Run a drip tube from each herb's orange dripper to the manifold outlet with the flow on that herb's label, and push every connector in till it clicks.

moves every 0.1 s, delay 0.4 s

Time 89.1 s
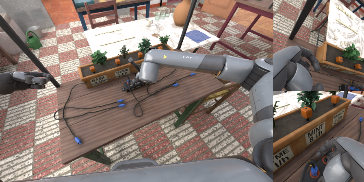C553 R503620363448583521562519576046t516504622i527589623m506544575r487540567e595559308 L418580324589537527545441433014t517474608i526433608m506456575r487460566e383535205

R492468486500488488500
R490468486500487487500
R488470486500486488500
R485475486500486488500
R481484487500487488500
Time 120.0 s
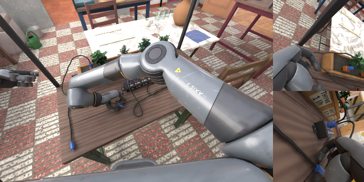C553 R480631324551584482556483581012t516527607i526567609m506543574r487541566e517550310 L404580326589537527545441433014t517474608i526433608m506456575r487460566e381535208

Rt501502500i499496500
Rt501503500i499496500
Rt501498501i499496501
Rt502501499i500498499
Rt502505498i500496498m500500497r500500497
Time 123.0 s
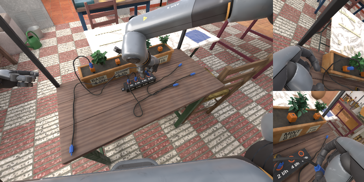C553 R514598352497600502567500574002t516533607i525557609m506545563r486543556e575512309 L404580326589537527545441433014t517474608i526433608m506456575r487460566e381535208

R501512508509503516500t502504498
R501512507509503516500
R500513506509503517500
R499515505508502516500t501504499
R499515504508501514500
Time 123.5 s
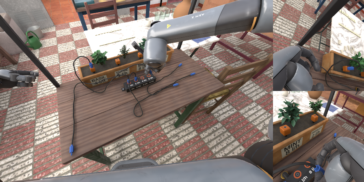C553 R517602360468593518570511570002t516532608i525557609m506545564r486543557e588516305 L404580326589537527545441433014t517474608i526433608m506456575r487460566e381535208

R498513501507501511500
R498509500505500508500
R499505500502500505500
hold
hold
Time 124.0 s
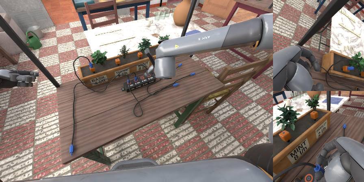C553 R516610364443575534569520570002t516532607i525557609m506545564r486543557e595524304 L404580326589537527545441433014t517474608i526433608m506456575r487460566e381535208

hold
hold
R497502502501500501500
R493504505501500502500
R488507509501500503500e488505510
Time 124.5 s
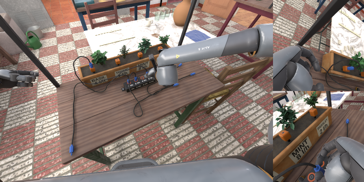C553 R516612365438569537567523570002t516532607i525557609m506545564r486543557e597527304 L404580326589537527545441433014t517474608i526433608m506456575r487460566e381535208

R485509510502500504500
R487509509502500503500
R491509507501500502500
R496507503
R499505501
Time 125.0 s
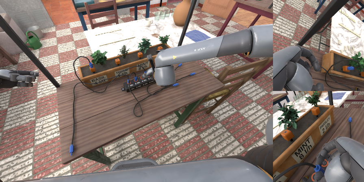C553 R512614367436566538566524571002t516532607i525557609m506545564r486543557e594529307 L404580326589537527545441433014t517474608i526433608m506456575r487460566e381535208

R500505500
R500505499
R501504499
R501504499
Rt502505498i500494496
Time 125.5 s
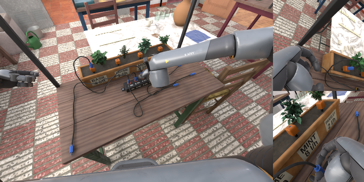C553 R508618370434564539566525571002t516532607i525557609m506545564r486543557e590533310 L404580326589537527545441433014t517474608i526433608m506456575r487460566e381535208

Rt501506498i499493496r500500499
Rt501507498m500500499
Rt501508498i499492495
Rt502511496i499489493
R501502499498500498500t503516493i499484489r500500501
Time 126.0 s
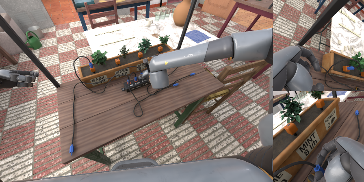C553 R508619370433563539566525571002t516532607i525557609m506545564r486543557e590534311 L404580326589537527545441433014t517474608i526433608m506456575r487460566e381535208

R502503499497500496500t503517492i499483488
R503504499496500494500
R504505498495500492500t504518492r500500499
R505506498495500491500t504518492
R505507498495500491500
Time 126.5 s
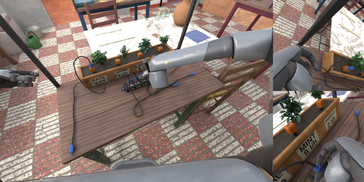C553 R508619370434565539566525571001t516533607i525557609m506545563r486543556e590533311 L404580326589537527545441433014t517474608i526433608m506456575r487460566e381535208

R505508498495500492500
R504510498495501494500
R503512499497501496500
R502514499
R502515499
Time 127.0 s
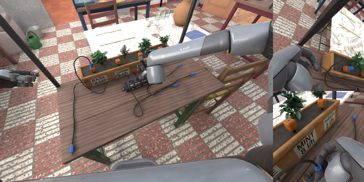C553 R509620370444575533569521570001t516533607i525556609m506545563r486543556e586531312 L404580326589537527545441433014t517474608i526433608m506456575r487460566e382535208

R502514500t503519491i499484490
R502513500
hold
hold
R502509500498500500500
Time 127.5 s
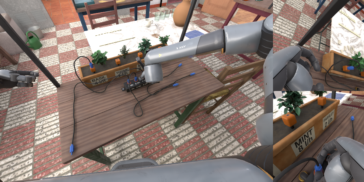C553 R510622370448579532570519569002t517532607i525556608m506545563r486542556e584531314 L404580326589537527545441433014t517474608i526433608m506456575r487460566e382535209

R502505500
R502501500
R501498500
R501498500
hold
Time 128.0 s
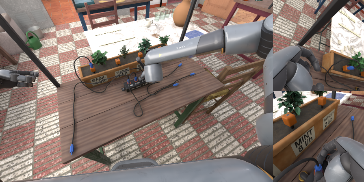C553 R510622370448580531570519569002t517532607i525556608m506545563r486542556e584531314 L404580326589537527545441433014t517474608i526433608m506456575r487460566e382535209

Ri499483488
hold
Rt503514493i499487491
Rt501505498i500495497
Rt500499500i500501500
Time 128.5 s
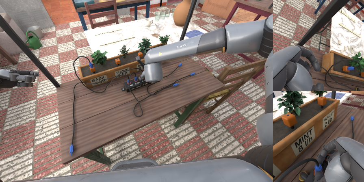C553 R510622369448580530570519568001t516533608i525557609m506545563r486542556e584530313 L404580326589537527545441433014t517474608i526433608m506456575r487460566e381535208

hold
Rt500498500i500503500
Rt500498500i500503500
Rt501495500i501507500m500500502r500499502
Rt502492500i501508500m500500506r500499505
Rt502494500m500498507r500498507
Rt501499500m500499507r500498506
Rt500502500m500500506r500499505
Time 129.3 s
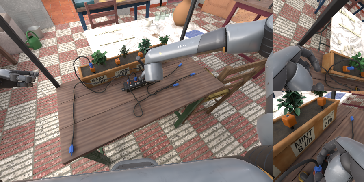C553 R510622369448580530570519568006t516530608i525559609m506545563r486542556e584530313 L404580326589537527545441433014t517474608i526433608m506456575r487460566e381535208

Rr500500504
R501499499
R504497497m500500501
R509494495
R515490493500499499500
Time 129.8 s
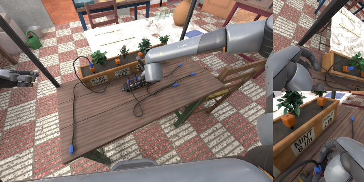C553 R510622369448580530570520568014t517524608i526567609m506543572r487540564e584530312 L404580326589537527545441433014t517474608i526433608m506456575r487460566e381535208

R520486492500498498500e517485486
R525482493500496495500
R530478496499493492500
R534475499499490490500
R536473500499488488500
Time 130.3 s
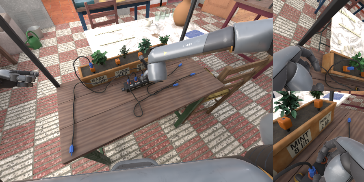C553 R514619367449580530570519569014t517525608i526567609m506544575r487540567e589528310 L404580326589537527545441433014t517474608i526433608m506456575r487460566e381535208

R537473502499487487500
R538475504499487487500
R539482506499487487500
R539490509499487487500
R540500513498487487500
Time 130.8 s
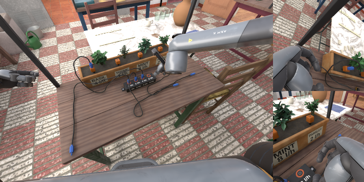C553 R531607365458588522561509579014t517525608i526567609m506544575r487540567e602519296 L404580326589537527545441433014t517474608i526433608m506456575r487460566e381535208

R541507517498487486500e506502492
R541511518499486486500e503502496
R541511518500486487500
R541511517499487487500
R541513517499487487500
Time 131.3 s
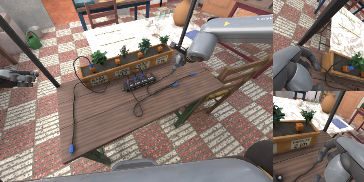C553 R553599369476596512541498591014t517525608i526567609m506544575r487540567e612518283 L404580326589537527545441433014t517474608i526433608m506456575r487460566e381535208

R537517515499487487500
R534521513499487487500e501512507
R528525510500488488500e500512508
R523526507500490490500e497509510
R516520504500493493500
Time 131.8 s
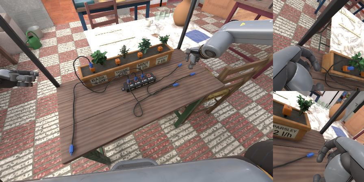C553 R577605379499600507515493599014t517525608i526567609m506544575r487540567e614521283 L404580326589537527545441433014t517474608i526433608m506456575r487460566e381535208

R509513502500495495500
R504506501
hold
R500500499500500500500
hold
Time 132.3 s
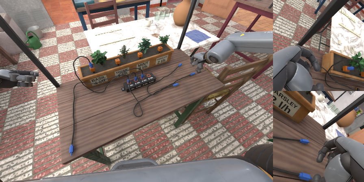C553 R592618385517598508493493600014t517525608i526567609m506544575r487540567e613526287 L404580326589537527545441433014t517474608i526433608m506456575r487460566e381535208

R500499500
hold
R499501500501500498500
R499504500502500494500
R498507499504500490500
R497510499506499486500
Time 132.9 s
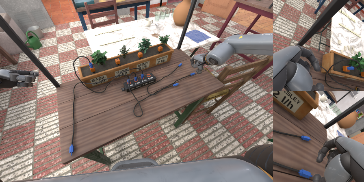C553 R593619385519598508491493599014t517525608i526567609m506544575r487540567e613526288 L404580326589537527545441433014t517474608i526433608m506456575r487460566e381535208

R497512500507499484500
R496513500507500483500
R497513501506500486500
R499514501504500491500
R501514500502500496500
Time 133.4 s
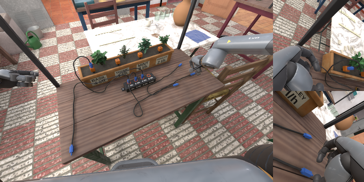C553 R593622385533593514489489599014t517525608i526567609m506544575r487540567e611526291 L404580326589537527545441433014t517474608i526433608m506456575r487460566e381535208

R502512500
R501508500
Rt501500500
hold
hold
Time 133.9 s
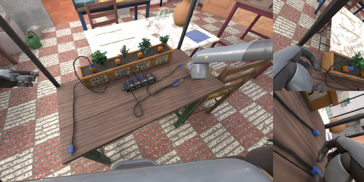C553 R593629385551583522486482597014t517525608i526567609m506544575r487540567e606531297 L404580326589537527545441433014t517474608i526433608m506456575r487460566e381535208

Rt502504501i500495500
hold
Ri500495500
Rt501503500i499495500
Ri499495500
Rt501502500i499495500
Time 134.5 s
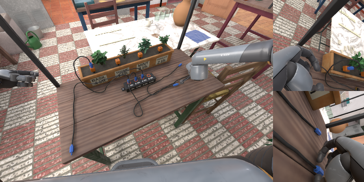C553 R593631386551583522486482597012t516526607i526566609m506544575r487540567e606532298 L404580326589537527545441433014t517474608i526433608m506456575r487460566e381535208

Rt501502500i500495500
Rt501498500i500499500
Rt501502499i500497498m500500499r500500499
Rt501506497i499494496m500500497r500500497
Rt501508497i499492496
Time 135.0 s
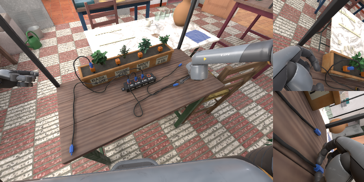C553 R593631386551583523486482597005t517530607i525559609m506544575r487540567e606532298 L404580326589537527545441433014t517474608i526433608m506456575r487460566e381535208

Rm500500497r500500497
Rt501508498i499492497m500500497r500500497
Rt502508498m500500497r500500497
Ri499491496m500500497r500500497
Rm500500497r500500497
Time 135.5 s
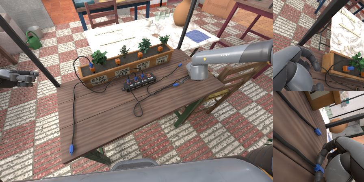C553 R593631386551583523486482597002t517532606i525558608m506544572r487540564e606532298 L404580326589537527545441433014t517474608i526433608m506456575r487460566e381535208

hold
Rm500500497r500501498
hold
R502501498
R502498498t502508497m500501498r500501499
R500490499
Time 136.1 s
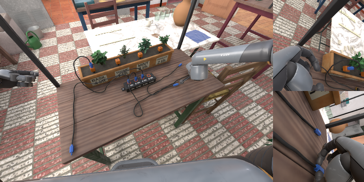C553 R593631386551583523486482597002t516532607i525557608m506544567r487540559e606532298 L404580326589537527545441433014t517474608i526433608m506456575r487460566e381535208

R497481499500501502500t502505498i500494497r500501499
R494476498500503505500t501503499i500496498r500501499e504486491
R490475496500504509500
R485478494501506513500t501503499
R481481493501507516500m500500501r500500501
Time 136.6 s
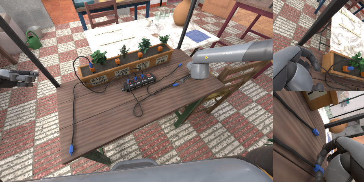C553 R592628385551583522486482597002t516532607i525557609m506545564r487542557e606531297 L404580326589537527545441433014t517474608i526433608m506456575r487460566e381535208

R479482493500508517500
R479483493501508517500
R478485492501508517500
R477487491500507517500
R476490491501507517500
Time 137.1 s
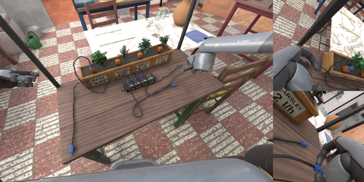C553 R584616382533593519501480598003t517531607i525557609m506545564r486543557e610525290 L404580326589537527545441433014t517474608i526433608m506456575r487460566e381535208

R475494491501508517500
R474496491500508518500
R474497490500508518500
R473497490501507517500
R473497490501507517500e499499500
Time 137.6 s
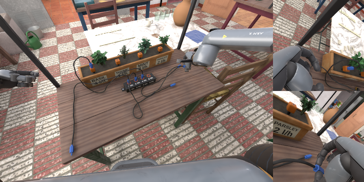C553 R570609377504598518522482596003t517531607i525557609m506545564r486543557e613524285 L404580326589537527545441433014t517474608i526433608m506456575r487460566e381535208

R473497490501508518500
R473497490501508518500
R473497490501507517500
R473497490501507517500
R473499492500508518500
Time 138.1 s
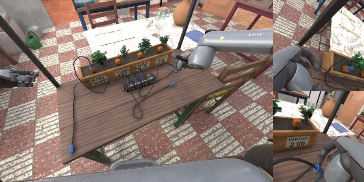C553 R554607372474594520540492591003t517531607i525557609m506545564r486543557e614524285 L404580326589537527545441433014t517474608i526433608m506456575r487460566e381535208

R474502494500508517500
R476507498501508517500
R478511503501507517500
R480514506501507517500e491512517
R483515507501507515500
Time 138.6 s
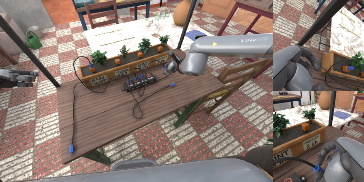C553 R538606367447581527554507584003t517531607i525557609m506545564r486543557e614526286 L404580326589537527545441433014t517474608i526433608m506456575r487460566e381535208

R488512506500505510500
R493507504500503506500
R497502502
hold
hold
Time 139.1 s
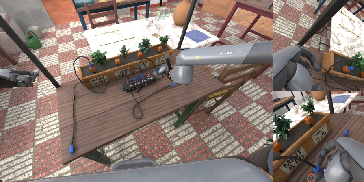C553 R527612369430562536560523577003t517531607i525557609m506545564r486543557e610532294 L404580326589537527545441433014t517474608i526433608m506456575r487460566e381535208

R500500500500500501500
hold
hold
R497502502500500499500
R494504504499500498500
